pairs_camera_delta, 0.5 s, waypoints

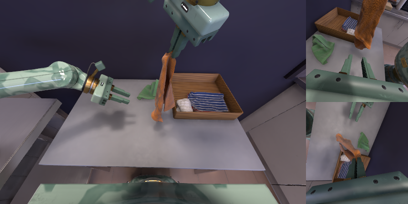R 59 -138 277, -14 30 94, -52 -83 19, 4. L -113 -17 437, 80 32 50, 8 78 -62, 28. Base. Head 0 52. Camera 1338, 0 -62 -79

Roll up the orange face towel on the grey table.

R: position x=-7 y=+11 z=+22 rotation rx=+1.7 ry=-5.4 rz=-18.1 grip=-3 | L: position x=+0 y=+8 z=+7 rotation rx=+0.0 ry=+3.6 rz=+3.5 | base forward=+0 left=+0 turn_left=+0.0 | head pan=+0.1 tilt=+0.0
